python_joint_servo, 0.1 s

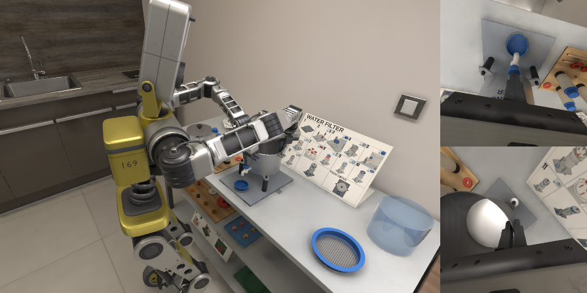R joints 100 -5 -126 39 -44 65 -41, 593 27 171, 7 25 -97, 96 -28 0, 5. L joints 96 16 -104 106 -100 81 -76, 412 20 148, 22 6 -97, -24 97 1, 0. Torso joints 415. Base. Camera -68 -728 767, 36 77 -53, 92 -40 3
right.servo_j([1.750, -0.087, -2.197, 0.687, -0.773, 1.131, -0.710])
right.gripper.move(0.005)
left.servo_j([1.677, 0.287, -1.807, 1.847, -1.750, 1.406, -1.318])
left.gripper.move(0.000)
torso.move(0.415)
base.move(0.000, 0.000, 0.000)

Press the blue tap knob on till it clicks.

right.servo_j([1.746, -0.086, -2.199, 0.692, -0.776, 1.120, -0.712])
right.gripper.move(0.000)
left.servo_j([1.685, 0.291, -1.799, 1.850, -1.742, 1.411, -1.321])
